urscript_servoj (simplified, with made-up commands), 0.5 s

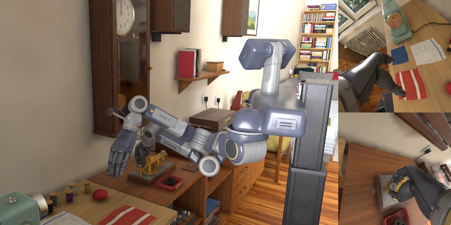R joints -33 48 30 70 -50 -86 43, 617 -154 100, 0 0 -100, 70 -71 0, 22, tips 7 27 123, 24 65 125, 6 63 124, -10 43 56, -22 42 51. L joints -46 77 56 81 -95 -100 59, 533 210 248, 12 -11 -99, 3 -99 11, 96, tips 15 12 123, 21 -106 124, 4 -106 125, -13 -107 122, -28 -104 102. Torso joints 518. Base. Camera -1 1128 709, 34 -91 -24, -94 -35 2
right: servoj([-0.5727, 0.8423, 0.5193, 1.2274, -0.8756, -1.4992, 0.7559])
right: rq_move(197)
right: set_thumb([0.007, 0.027, 0.123])
right: set_index([0.024, 0.065, 0.125])
right: set_middle([0.006, 0.063, 0.124])
right: set_ring([-0.010, 0.043, 0.056])
right: set_little([-0.022, 0.042, 0.051])
left: servoj([-0.7959, 1.3386, 0.9785, 1.4157, -1.6512, -1.7445, 1.0355])
left: rq_move(0)
left: set_thumb([0.015, 0.012, 0.123])
left: set_index([0.021, -0.106, 0.124])
left: set_middle([0.004, -0.106, 0.125])
left: set_ring([-0.013, -0.107, 0.122])
left: set_little([-0.028, -0.104, 0.102])
set_torso([0.518])
set_base([0.000, 0.000, 0.0000])

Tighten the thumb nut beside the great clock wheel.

right: servoj([-0.5723, 0.8438, 0.5193, 1.2247, -0.8735, -1.5012, 0.7551])
right: rq_move(158)
right: set_thumb([0.014, 0.021, 0.125])
right: set_index([0.024, 0.072, 0.125])
right: set_middle([0.007, 0.073, 0.125])
right: set_ring([-0.010, 0.041, 0.062])
right: set_little([-0.022, 0.041, 0.057])
